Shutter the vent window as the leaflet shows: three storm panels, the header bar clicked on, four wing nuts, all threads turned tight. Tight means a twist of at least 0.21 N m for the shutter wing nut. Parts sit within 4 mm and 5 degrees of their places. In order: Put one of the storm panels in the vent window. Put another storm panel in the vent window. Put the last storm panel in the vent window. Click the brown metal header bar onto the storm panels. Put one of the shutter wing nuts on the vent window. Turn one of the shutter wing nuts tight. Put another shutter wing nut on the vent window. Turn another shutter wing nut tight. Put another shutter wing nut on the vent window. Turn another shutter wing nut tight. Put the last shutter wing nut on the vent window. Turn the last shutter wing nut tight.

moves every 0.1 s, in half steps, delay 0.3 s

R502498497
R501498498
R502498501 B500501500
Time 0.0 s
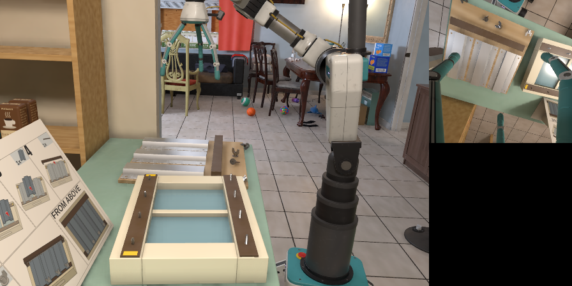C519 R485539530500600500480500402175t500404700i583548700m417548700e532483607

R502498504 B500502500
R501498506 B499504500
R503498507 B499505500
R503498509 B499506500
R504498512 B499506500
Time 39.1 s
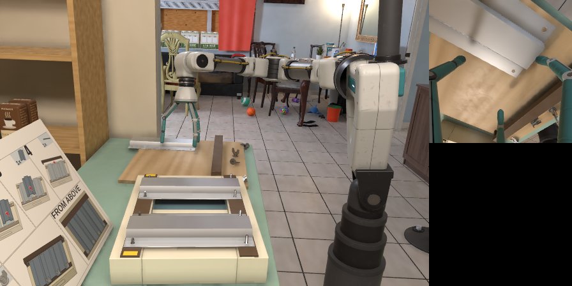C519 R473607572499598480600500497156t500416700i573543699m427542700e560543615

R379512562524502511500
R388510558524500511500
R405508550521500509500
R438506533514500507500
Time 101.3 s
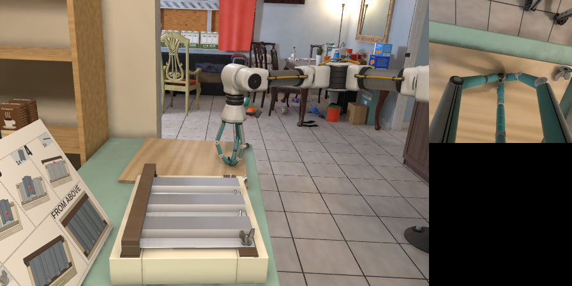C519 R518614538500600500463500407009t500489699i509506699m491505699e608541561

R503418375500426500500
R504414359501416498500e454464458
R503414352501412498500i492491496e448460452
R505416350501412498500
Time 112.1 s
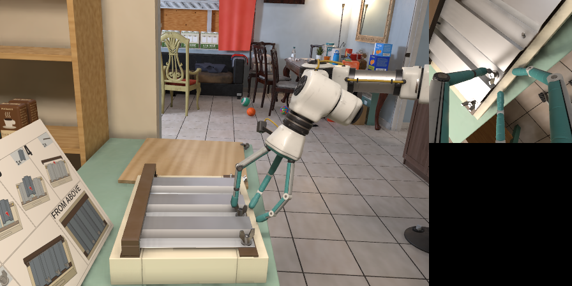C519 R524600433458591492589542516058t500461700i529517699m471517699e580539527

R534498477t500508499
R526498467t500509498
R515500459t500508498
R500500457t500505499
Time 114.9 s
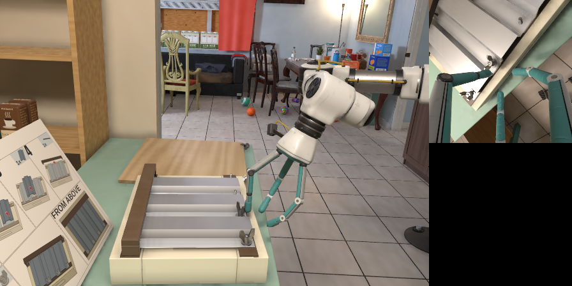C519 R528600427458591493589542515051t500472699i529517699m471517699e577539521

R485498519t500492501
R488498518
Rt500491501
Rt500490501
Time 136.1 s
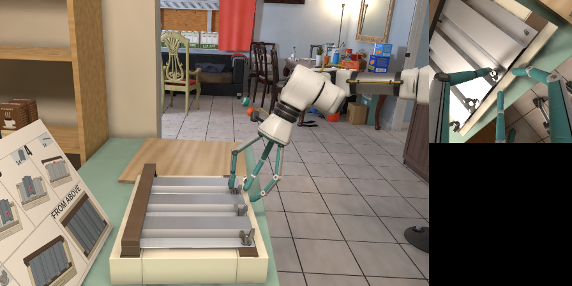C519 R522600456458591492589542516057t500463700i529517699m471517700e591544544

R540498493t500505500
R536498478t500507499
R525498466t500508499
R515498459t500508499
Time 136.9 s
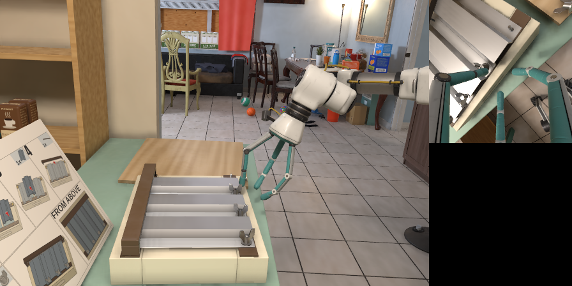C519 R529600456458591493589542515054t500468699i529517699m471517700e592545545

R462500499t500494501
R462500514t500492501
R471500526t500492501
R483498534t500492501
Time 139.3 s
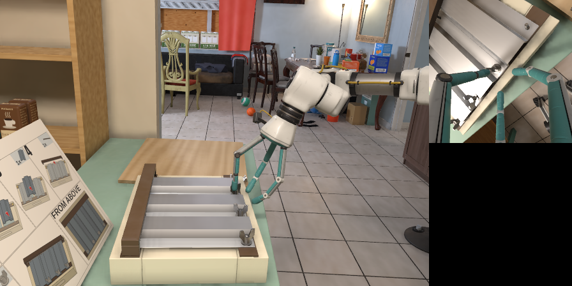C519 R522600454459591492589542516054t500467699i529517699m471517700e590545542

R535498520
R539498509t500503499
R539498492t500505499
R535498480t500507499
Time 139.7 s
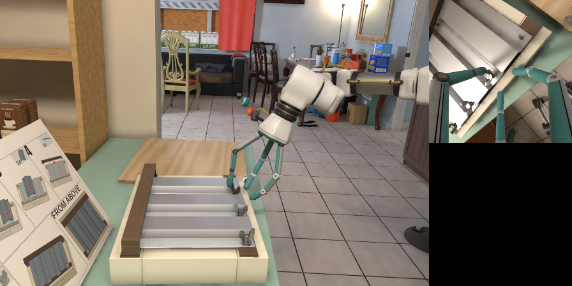C519 R523600459458591492589542516059t500460701i529517699m471517700e593544547

R525498466t500508499
R513500458t500508499
R498500458t500506499
R485498461
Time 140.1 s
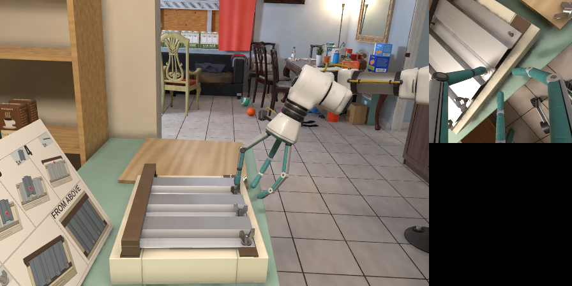C519 R528600459458591493589542515058t500462700i529517699m471517700e593544547

R475498472
R469498482t500497500
R468498494t500495501
R471498505t500494501
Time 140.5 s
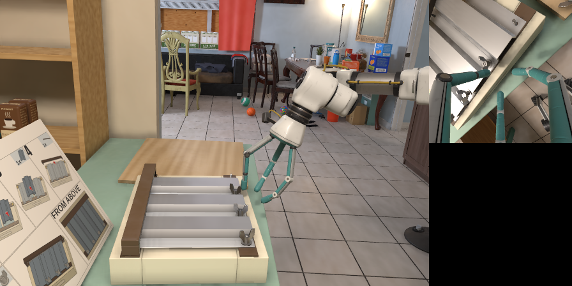C519 R528600453458591493589542515051t500472698i529517699m471517700e590544543

R475498512t500493501
R480498516t500492501
R486498517t500492502
R489498517t500491502
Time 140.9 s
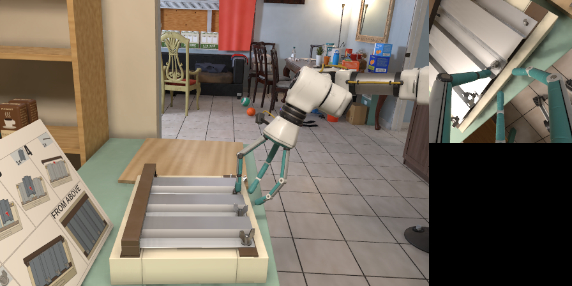C519 R524600452459591493589542516051t500471698i529517699m471517700e589544541

R492498516t500490502
Rt500489502
Rt500489502
R493498510t500488501
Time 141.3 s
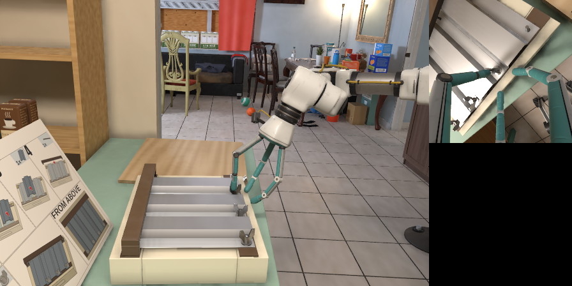C519 R522600454459591492589542516052t500470699i529517699m471517700e590544542

Rt500488501
Rt500488501
hold
R493496510500506500500t500490501
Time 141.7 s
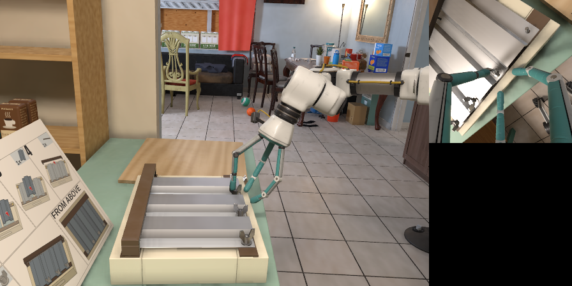C519 R522601454459591492589542517054t500468699i529517699m471517700e590544543

R495496511500520500500
R498496511500536500500
R500496512502550501500
R501496513502554501500
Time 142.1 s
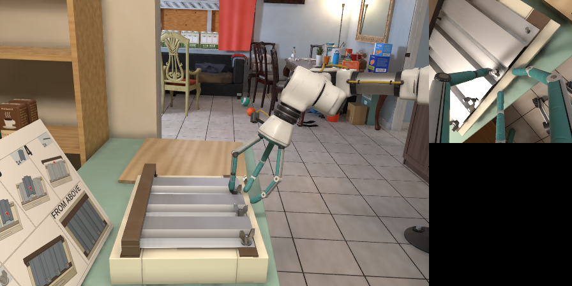C519 R522601454459591492589542516055t500466699i529517699m471517700e590544543

R500496514502544501500t500492501
R500496519t500494501
hold
Rt500496501
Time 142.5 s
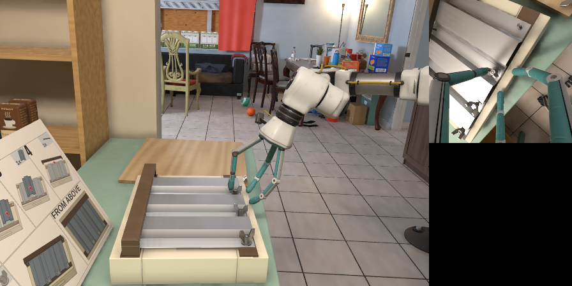C519 R523601453458591500591542498057t500463700i529517699m471517700e586545538

hold
Rt500497500
R498496525t500498500
R499496521
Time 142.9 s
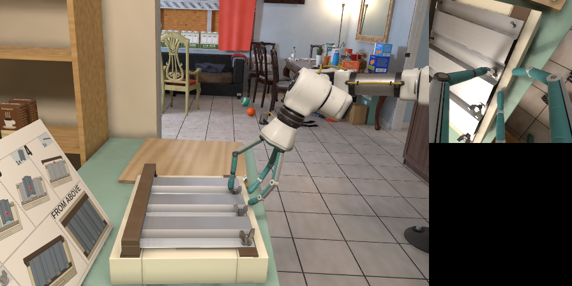C519 R523601453458591503591542493057t500463701i529517699m471517700e586545537

R498496513t500499499
R499494504t500499499
R502488494t500500499
R505472492
R508456495500504500500t500501500i498499500m503498500
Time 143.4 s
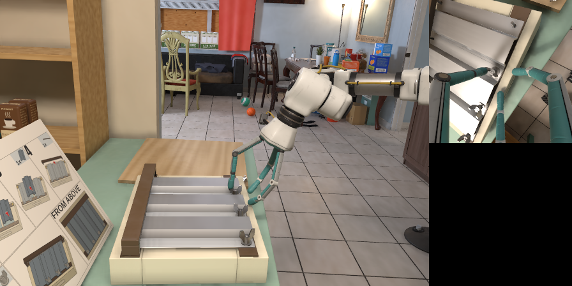C519 R522601453458591504591542493057t500463700i529517699m471517700e585545536

R510450521501500496500t500508500i493496500m505497499
R509456549502492489500t500512500i496498500
R503468590503486481500t500510500i496498500m505497500
R500480624504480472500i496498500
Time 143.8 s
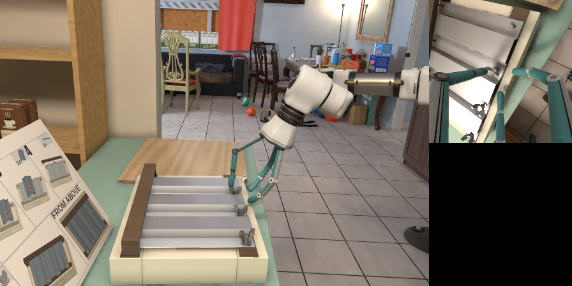C519 R523597453459591505590542490054t500464699i528516699m472516700e584542535

R498488646505476467500m504498500
R497494655503474466500t500507499i491495498m508496498
R497502655503474466500t500500501i499500500m501499500
R497512651501474465500t500498500
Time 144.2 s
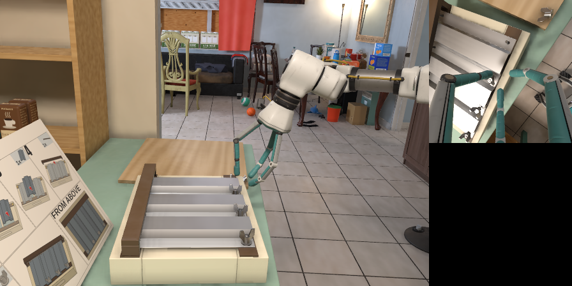C519 R524593466468595504595533498037t500476699i522513699m478513700e591538545

R498532639500474467500e540500541
R497550622499474468500t500499500e529508529
R497556596500478474500
R498548568500484481500i501500500
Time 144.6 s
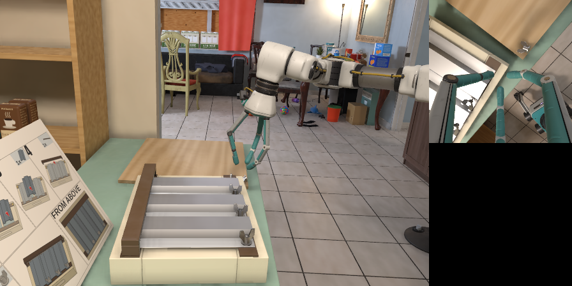C519 R524594489485599501598515511033t500476699i519512699m480511699e599537554

R501532539500490488500
hold
hold
hold
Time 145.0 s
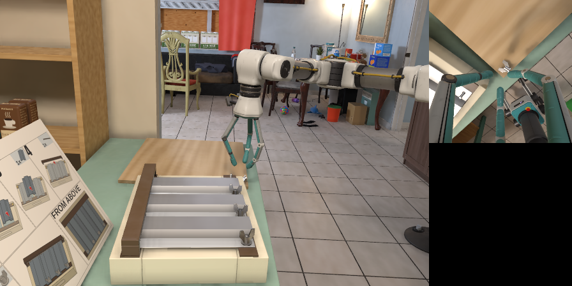C519 R524602504499600500597502522034t500476700i520512699m480511699e601539556

hold
hold
R501502498
R501506498
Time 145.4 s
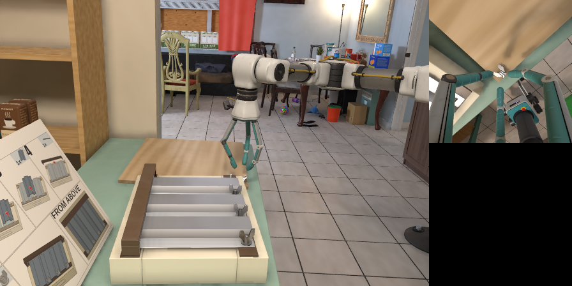C519 R525604506500600500597500524035t500476700i521512699m480511699e601539556

R501514498
R502520497
R502526497
R502530497
R502536497
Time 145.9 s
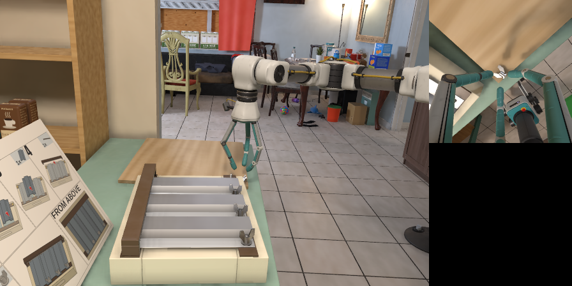C519 R525606506500600500597500524035t500476700i521512699m480511699e601540556

R504540498t500503500i498499500m503499500
R504536498t500505500i496498500m504498500
R501528498t500505500m504498500
R501516498t500505500i496498500m504498500
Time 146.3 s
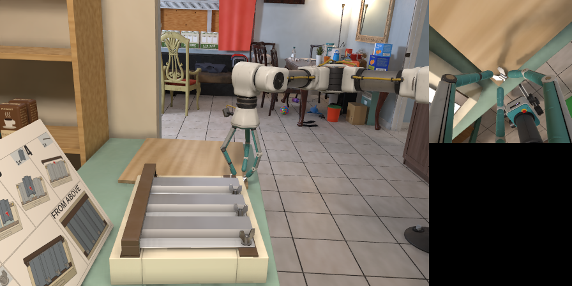C519 R525611506500600500597500524034t500477700i521512699m480511699e602543556

Rt500504500i496498500m504498500
Rt500503500i496498500
Rt500504499i496497499m505497499
Rt500505498i494496497m507496497
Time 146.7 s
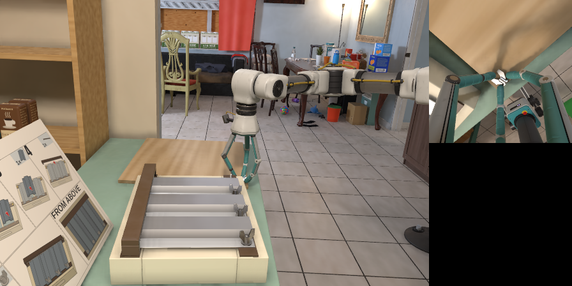C519 R525615506500600500597500524022t500484700i516509699m485509700e602545556

Rt500499500i497499500m502499500
Rt500498501
Rt500497501i497501501
Ri496501500m503501500
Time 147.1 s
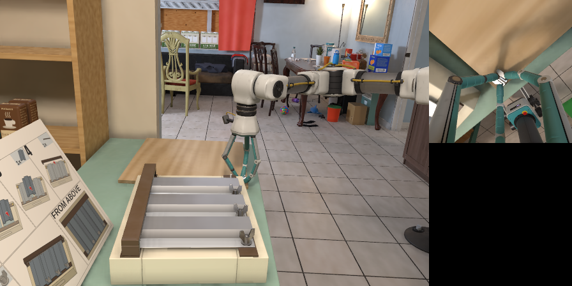C519 R525615506500600500597500524016t500488698i515506699m486506699e602545556

hold
Ri496501499m503501499
Ri495500499
Rm504501499
Rm504501499
Ri495500499
R502494497i494500499m505501499
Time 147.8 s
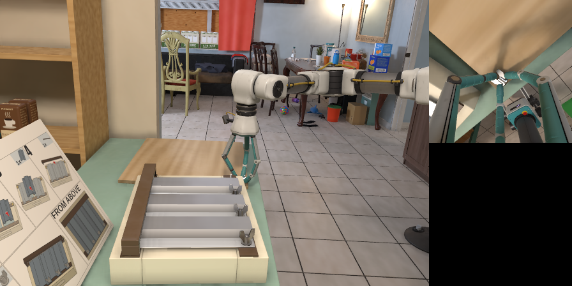C519 R525615506500600500597500524019t500485699i515507700m485507700e602545556

R501486498
R492478505
R480472513i494500498
R465478525i493500498m506500499
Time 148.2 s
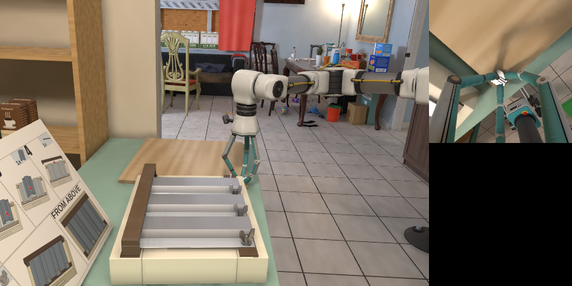C519 R525615506500600500597500524019t500485699i514508700m486508700e602545556

R454488530i493499498
R458504528
R468514520i493498498m507499498
R482518512m508498498
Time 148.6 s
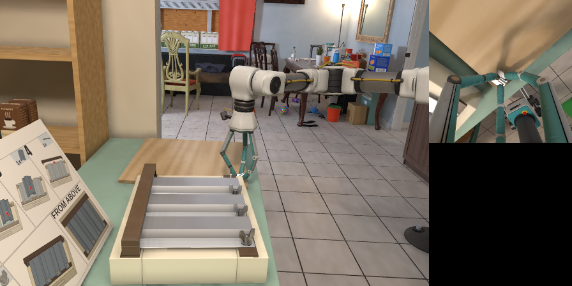C519 R522612508500600500597500524019t500485699i514509700m485509700e600543555

R492516505i493498497
hold
hold
Rm508498497
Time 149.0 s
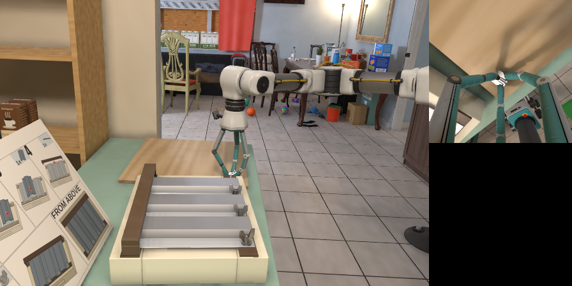C519 R517614512500600500597500524019t500485699i514508700m486509700e599544553

Rm509497497
hold
Ri492499498
Rt500496500i495500498m506499497
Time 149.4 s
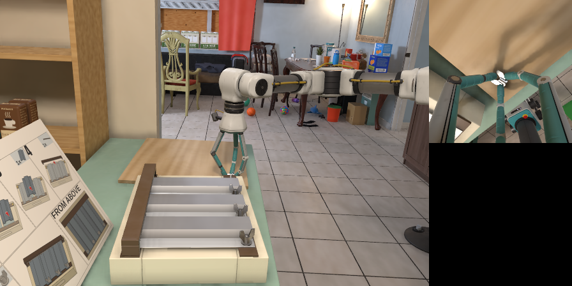C519 R516615512500600500597500524018t500485699i514508699m486508700e599545553

Rt500491500i501504499m500503498
Rt500486500i507508499m493507498
Rt500488500i510509499m489509499
Ri511506500m488507500
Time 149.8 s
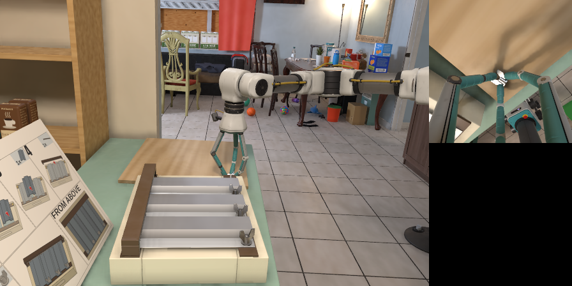C519 R516615512500600500597500524020t500483699i514508699m486508699e599545553

Ri507502501m493502502
Ri503499501
hold
Rm500499500
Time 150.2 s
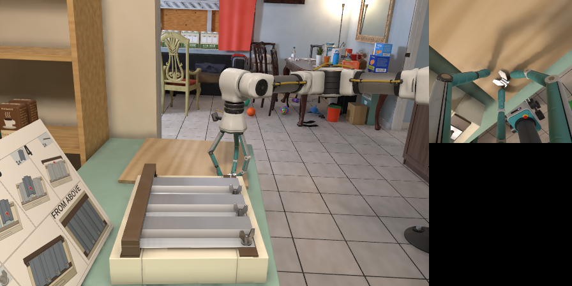C519 R516615512500600500597500524049t500469699i525517698m475517698e599545553

hold
R501496498
R501486498e500490500
R501474498
R501454498
R502440497
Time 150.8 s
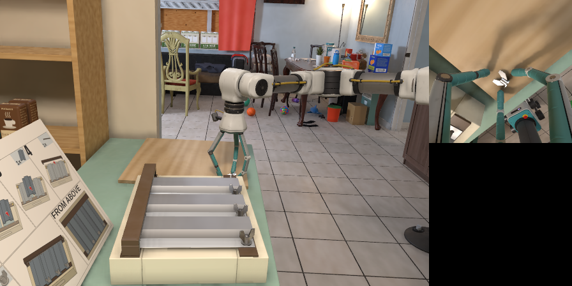C519 R516615512500600500597500524050t500469699i527516699m473516699e599545553

R502440497
R502450497
R502466497
hold
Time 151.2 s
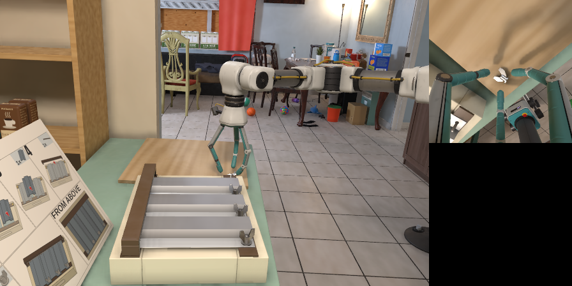C519 R516608512500600500597500524050t500469699i527516699m473516699e599541553

hold
hold
R501496498
hold
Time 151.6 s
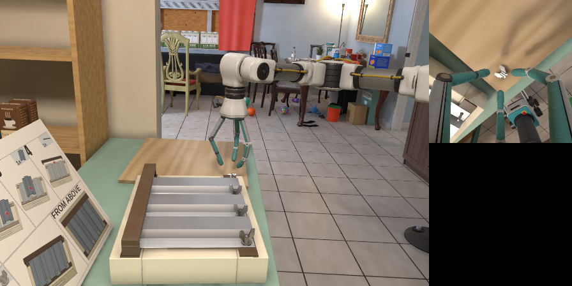C519 R516604512500600500597500524050t500469699i527516699m473516699e598539553

R501498498500506500500
R495498497500530500500
R489500495500560500500
R481502492500592500500e485504483
R475504491500616500500e480502480
R472504491502628501500e479502477
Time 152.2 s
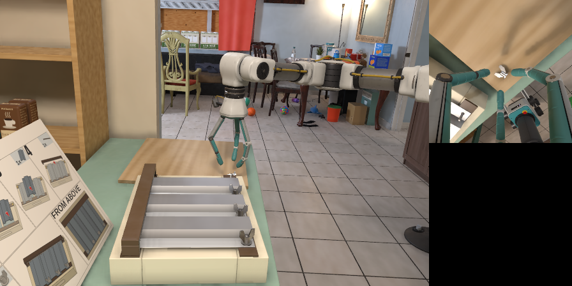C519 R516604512500600500599500517050t500469699i527516699m473516699e598539553

R472506491502630501500e478504476
R478510493502606501500
R487518494500574500500
R493524496500542500500
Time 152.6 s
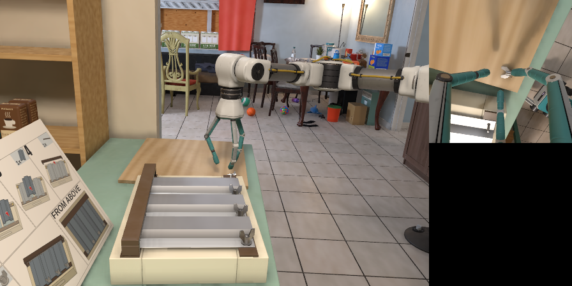C519 R512605511500600500592500460050t500469699i527516699m473516699e595540549

R498526496
R501524498
R506520499
R509512501
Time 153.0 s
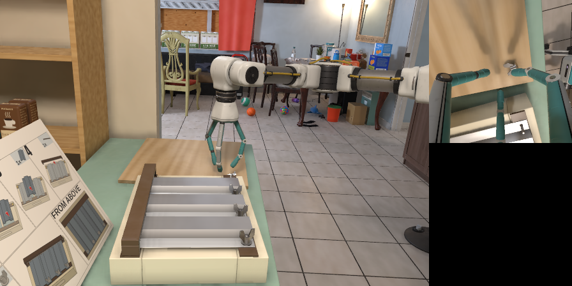C519 R509608510500600500569500427050t500469699i527516699m473516699e594541548

R516504501
R521498501
R525496502
R528500504
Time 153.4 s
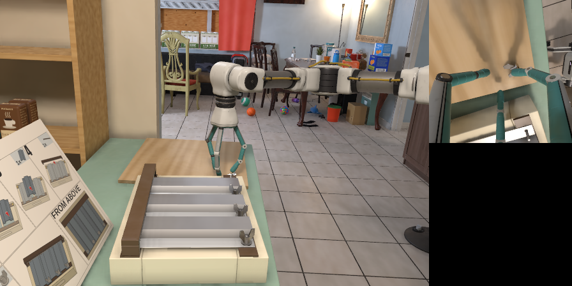C519 R510611511500600500567500426050t500469699i527516699m473516699e594543548

R530504505
R530506505
R529508502
R528512504500496500500i501500501
